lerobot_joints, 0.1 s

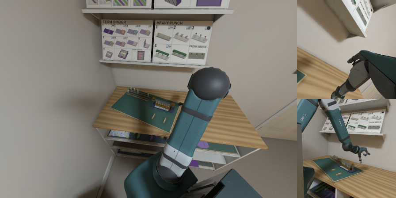R joints 61 18 133 -41 0, 338 -475 201, 26 -47 -84, 40 -74 54, 70, tips 15 -12 123, 15 104 124, 6 43 74. Torso joints 663. Base. Head -30 44. Camera 11 132 770, 63 -36 -69, -50 -87 0
{"j1.pos": 61.2, "j2.pos": 17.9, "j3.pos": 133.3, "j4.pos": -40.5, "j5.pos": 0.5, "grip.pos": 73, "thumb_x.pos": 14.7, "thumb_y.pos": -11.8, "thumb_z.pos": 122.8, "index_x.pos": 15.0, "index_y.pos": 103.8, "index_z.pos": 124.3, "middle_x.pos": 6.4, "middle_y.pos": 43.5, "middle_z.pos": 74.3, "t1.pos": 663.4, "forward.pos": 0.0, "left.pos": 0.0, "turn_left.pos": 0.0, "pan.pos": -29.7, "tilt.pos": 43.5}

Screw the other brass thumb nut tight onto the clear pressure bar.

{"j1.pos": 66.1, "j2.pos": 21.5, "j3.pos": 135.1, "j4.pos": -56.3, "j5.pos": 0.2, "grip.pos": 74, "thumb_x.pos": 14.8, "thumb_y.pos": -11.8, "thumb_z.pos": 122.7, "index_x.pos": 14.9, "index_y.pos": 106.1, "index_z.pos": 123.5, "middle_x.pos": 6.4, "middle_y.pos": 43.5, "middle_z.pos": 73.5, "t1.pos": 663.4, "forward.pos": 0.0, "left.pos": 0.0, "turn_left.pos": 0.0, "pan.pos": -29.7, "tilt.pos": 43.5}
